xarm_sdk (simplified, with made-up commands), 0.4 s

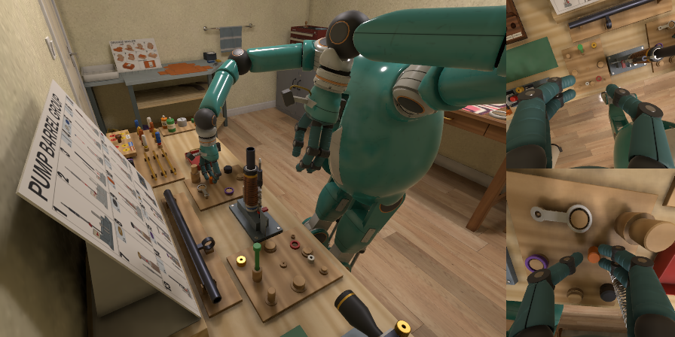R 506 -123 39, 0 0 -100, 43 -90 0, 22, tips 0 -20 145, 12 19 147, -12 19 146. L 336 287 333, 26 -2 -97, -8 -100 0, 45, tips 0 32 146, 12 -30 147, -12 -30 146. Base. Camera 542 733 617, -19 -82 -54, -97 23 -1
right.set_servo_cartesian([506.1, -123.2, 39.3, 179.8, 0.0, 25.3])
right.set_gripper_position(147)
right.move_thumb(0.0, -19.8, 145.5)
right.move_index(11.5, 18.9, 146.7)
right.move_middle(-11.5, 19.2, 146.4)
left.set_servo_cartesian([336.3, 286.6, 333.2, -179.8, -15.0, -4.7])
left.set_gripper_position(301)
left.move_thumb(0.0, 31.8, 145.7)
left.move_index(11.5, -29.8, 146.6)
left.move_middle(-11.5, -30.1, 146.5)
base.move(0.0, 0.0, 0.0)

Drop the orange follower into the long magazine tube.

right.set_servo_cartesian([505.8, -123.1, 39.5, 179.8, -0.1, 25.3])
right.set_gripper_position(75)
right.move_thumb(0.0, -14.8, 145.5)
right.move_index(11.5, 13.9, 146.7)
right.move_middle(-11.5, 14.2, 146.4)
left.set_servo_cartesian([336.2, 286.6, 333.2, -179.9, -15.0, -4.7])
left.set_gripper_position(303)
left.move_thumb(0.0, 31.8, 145.8)
left.move_index(11.5, -30.3, 146.6)
left.move_middle(-11.5, -30.4, 146.5)
base.move(-0.2, 0.0, 0.0)
